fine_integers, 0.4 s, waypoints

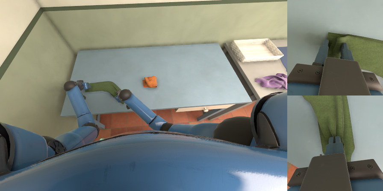R 478 148 822, 42 32 -85, 61 -79 0, 3. L 594 422 822, 53 4 -85, 7 -100 0, 34. Base. Camera 91 -6 1581, 44 -4 -89, -9 -100 0
47832,14782,82249,-27107,-9219,-7760,338,59407,42160,82243,-30004,-1100,-8552,3394,0,0,0

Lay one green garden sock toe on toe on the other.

47727,14665,81997,-27139,-9220,-7631,4038,59376,42817,81923,-30041,-1112,-8415,4038,0,5,-2
